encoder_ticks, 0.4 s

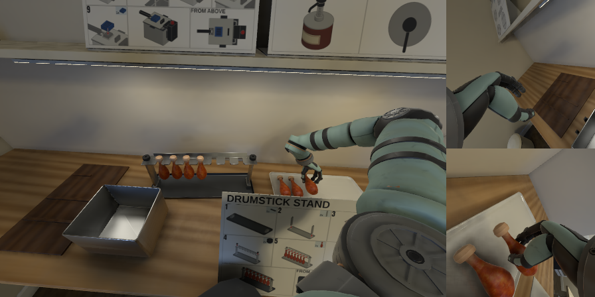R joints 84 89 -122 90 -122 96 -77, 302 -588 946, -21 12 -97, -51 -86 0, 22, tips 13 21 104, 20 53 106, 5 59 105. L joints 126 82 -96 121 -143 113 -111, 462 273 1287, 25 3 -97, -71 -68 -20, 36, tips 13 -15 104, 20 -64 105, 5 -64 105. Torso joints 326. Base. Head -27 36. Camera 97 -41 1468, 69 -37 -62, -45 -89 2
3008,3065,659,3068,659,3144,1168,22,13,21,104,20,53,106,5,59,105,3487,2977,957,3429,426,3339,787,36,13,-15,104,20,-64,105,5,-64,105,326,0,0,2048,1742,2457

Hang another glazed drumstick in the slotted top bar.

3141,3119,681,3266,535,3290,1334,7,14,40,99,19,45,103,5,50,102,3486,2976,957,3428,427,3338,787,36,13,-15,104,20,-64,105,5,-63,105,326,0,0,2048,1742,2457
